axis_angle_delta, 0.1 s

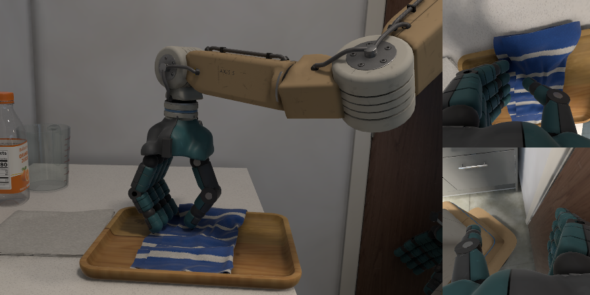R 230 -226 621, 51 41 -75, 61 -80 -3, 156, tips 0 -96 181, 43 93 184, 14 93 184, -14 93 184, -43 93 184. L 433 570 950, 2 1 -100, -87 -49 -2, 27, tips 0 28 180, 43 -25 183, 14 -25 183, -14 -25 183, -43 -25 183. Camera -154 1108 1245, 65 -73 -21, -74 -67 3

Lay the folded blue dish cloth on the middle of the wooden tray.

right position: 0.0 0.0 0.0; rotation: 0.64 -0.77 -0.01 0.1
left position: 0.0 0.0 -0.5; gripper: 2.8; thumb: 0.0 0.1 0.0; index: 0.0 0.0 0.0; middle: 0.0 0.0 0.0; ring: 0.0 0.0 0.0; little: 0.0 0.0 0.0
